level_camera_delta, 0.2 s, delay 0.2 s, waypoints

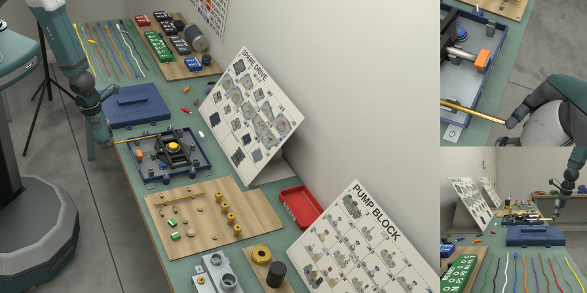R -229 1067 1167, 19 84 51, 18 48 -86, 6, tips 15 32 124, 16 62 125, 6 44 74. Base. Camera 1109, 8 67 74, 99 -12 0

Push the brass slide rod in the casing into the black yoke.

R518499508500501500499t499500500i500500500m500500500 B499500500
